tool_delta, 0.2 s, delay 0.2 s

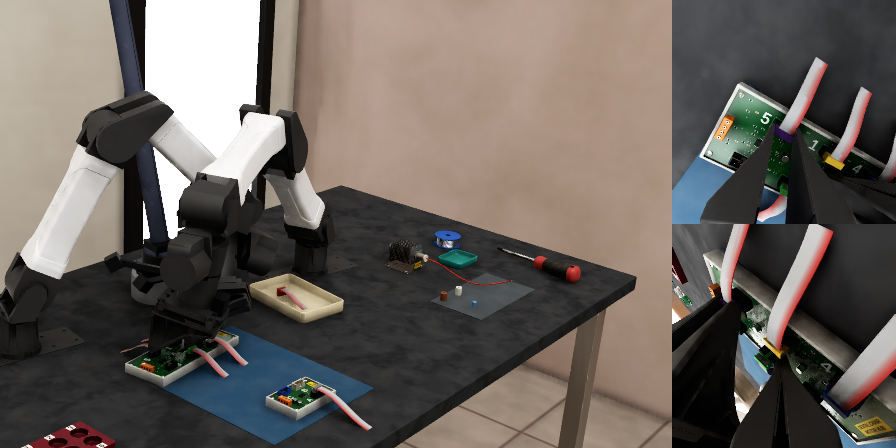R -178 754 1518, 7 64 -77, 13 76 64, 0. L -224 741 1479, -20 98 4, 21 1 98, 17. Camera 779, 2 34 94, 100 -7 0

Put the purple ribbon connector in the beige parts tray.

R500500500500500500500 L505497484501500500490
